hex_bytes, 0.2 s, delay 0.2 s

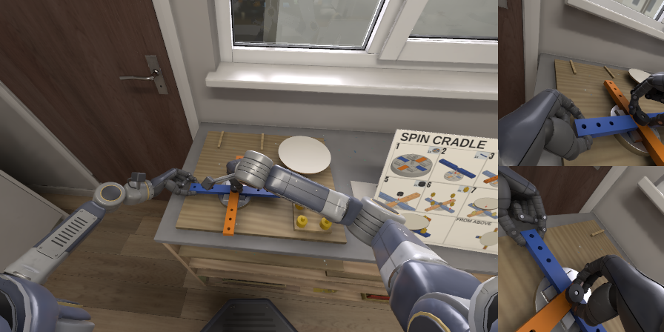R -41 538 369, 0 100 0, -34 0 94, 20, tips 11 29 124, 24 66 125, 6 61 123, -10 43 56, -22 42 51. L -186 556 374, 80 60 -2, -3 0 -100, 13, tips 15 -28 124, 16 -67 125, 6 -45 63, -10 -43 56, -22 -42 51. Base. Head 0 50. Camera 604, 0 76 65, 100 0 0

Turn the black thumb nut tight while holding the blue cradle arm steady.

800800800800800800F708007E1813800800800802815812800800800800800800800800800800800800FFF800800800800800800800800800800800800800800800800800800800800
